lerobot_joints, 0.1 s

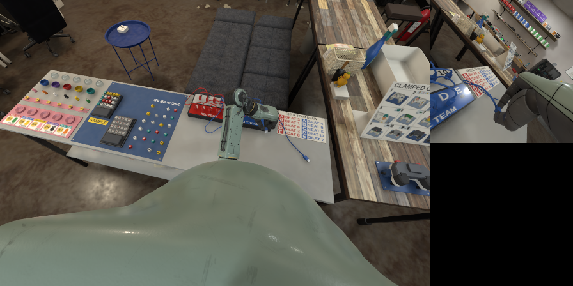R joints -5 17 99 -51 -103 57, 601 -125 142, -6 -24 -97, 30 -93 22, 2, tips 19 41 148, 22 68 151, 8 54 75, -13 52 68. Torso joints 616. Base. Camera 93 14 847, 45 11 -88, 23 -97 0
{"j1.pos": -4.8, "j2.pos": 17.5, "j3.pos": 98.6, "j4.pos": -51.5, "j5.pos": -102.8, "j6.pos": 56.9, "grip.pos": 1, "thumb_x.pos": 18.8, "thumb_y.pos": 40.6, "thumb_z.pos": 148.4, "index_x.pos": 21.6, "index_y.pos": 68.2, "index_z.pos": 150.6, "middle_x.pos": 8.5, "middle_y.pos": 54.2, "middle_z.pos": 75.5, "ring_x.pos": -13.4, "ring_y.pos": 52.2, "ring_z.pos": 67.5, "t1.pos": 616.5, "forward.pos": 0.0, "left.pos": 0.0, "turn_left.pos": 0.0}

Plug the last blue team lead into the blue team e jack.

{"j1.pos": -7.8, "j2.pos": 21.3, "j3.pos": 93.7, "j4.pos": -51.0, "j5.pos": -101.4, "j6.pos": 69.2, "grip.pos": 0, "thumb_x.pos": 22.3, "thumb_y.pos": 59.8, "thumb_z.pos": 141.9, "index_x.pos": 25.1, "index_y.pos": 48.1, "index_z.pos": 143.0, "middle_x.pos": 8.4, "middle_y.pos": 53.8, "middle_z.pos": 75.3, "ring_x.pos": -13.4, "ring_y.pos": 51.5, "ring_z.pos": 67.5, "t1.pos": 616.5, "forward.pos": 0.1, "left.pos": 0.0, "turn_left.pos": 0.0}
